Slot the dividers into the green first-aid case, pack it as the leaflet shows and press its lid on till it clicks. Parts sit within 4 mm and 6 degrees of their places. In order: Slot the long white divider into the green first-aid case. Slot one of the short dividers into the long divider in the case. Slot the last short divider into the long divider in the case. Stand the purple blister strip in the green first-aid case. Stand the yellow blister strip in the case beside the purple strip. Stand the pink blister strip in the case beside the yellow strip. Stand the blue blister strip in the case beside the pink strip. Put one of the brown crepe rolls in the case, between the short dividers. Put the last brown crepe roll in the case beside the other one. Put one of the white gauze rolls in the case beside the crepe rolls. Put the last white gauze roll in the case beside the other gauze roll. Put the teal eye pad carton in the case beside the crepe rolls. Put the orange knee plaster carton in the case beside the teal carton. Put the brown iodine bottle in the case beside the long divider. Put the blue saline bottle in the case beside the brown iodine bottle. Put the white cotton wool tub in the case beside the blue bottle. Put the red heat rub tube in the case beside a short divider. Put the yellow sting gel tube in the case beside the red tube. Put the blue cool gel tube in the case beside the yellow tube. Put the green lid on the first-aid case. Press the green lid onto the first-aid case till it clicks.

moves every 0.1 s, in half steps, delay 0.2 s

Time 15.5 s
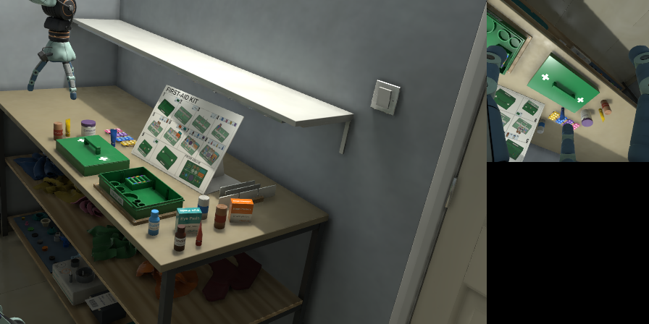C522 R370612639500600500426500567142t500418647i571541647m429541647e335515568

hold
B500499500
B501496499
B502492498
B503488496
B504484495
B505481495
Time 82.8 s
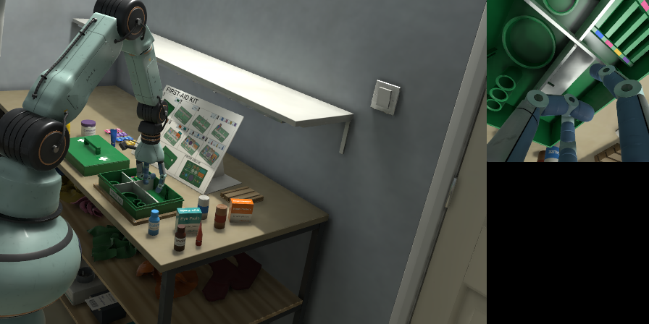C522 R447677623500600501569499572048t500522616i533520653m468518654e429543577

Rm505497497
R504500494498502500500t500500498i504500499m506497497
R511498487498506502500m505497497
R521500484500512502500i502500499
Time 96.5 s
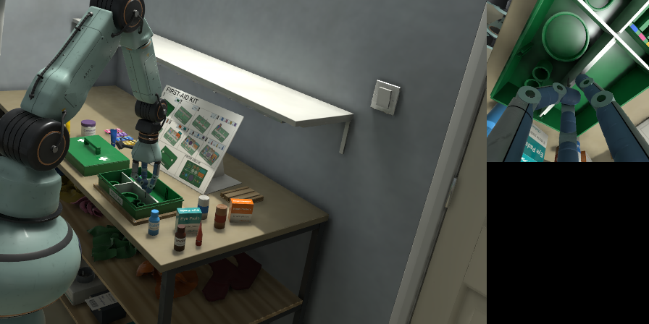C522 R445673612497600498570503572013t500508632i512513655m484509655e428538570

Rt500487503m500501500
Rt500488502i500499500
Rt500488502
Rt500489501m501501500
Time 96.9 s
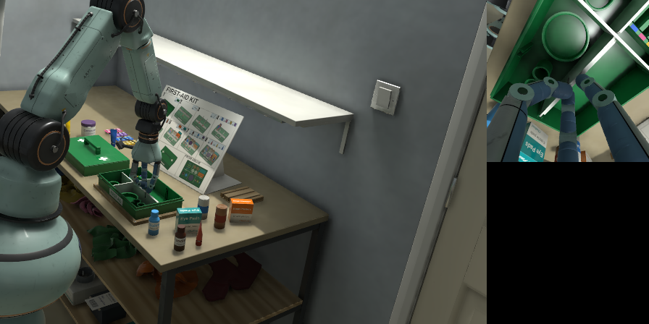C522 R445673612498600498570503572012t500494637i512513655m484510655e428538571

Rt500491502
Rt500488507i499498500
hold
hold
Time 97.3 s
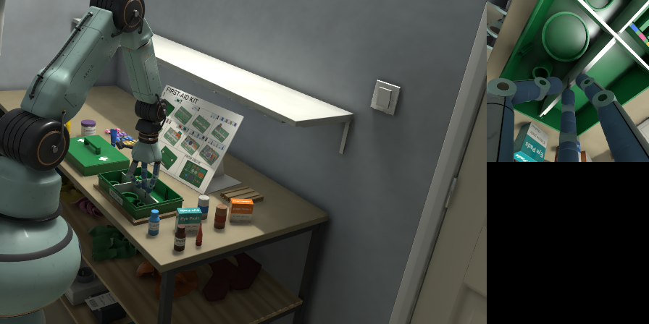C522 R445673612498600498570503572021t500481641i512513655m484510655e428538570

R498502498t500497502
R498498498
R498494500
R500490504
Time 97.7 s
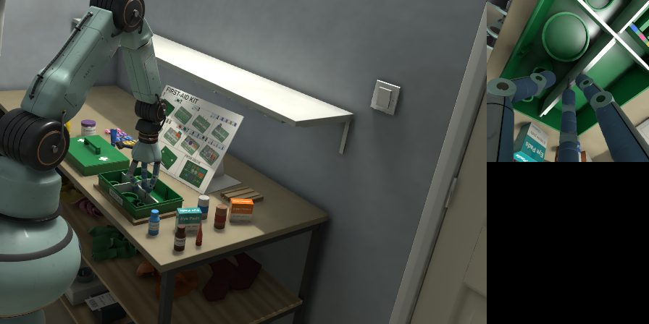C522 R445673612497600498570504572025t500474646i511513655m485510655e428538570

R499490516496500506500
R496492530489500511500
R495498538485500515500
R493504538485500515500
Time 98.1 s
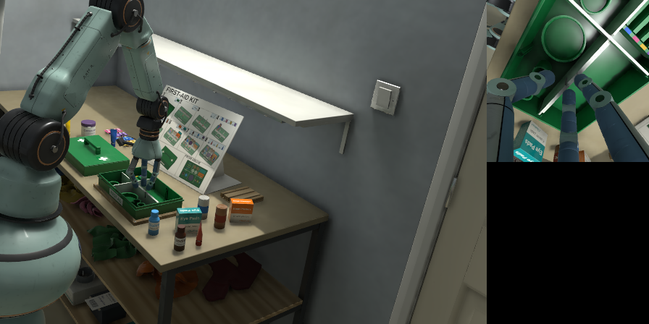C522 R445671615493600494569509571024t500474646i511512655m485510655e428539572

R496508528489500511500
R499510516496500506500
R500508506
hold
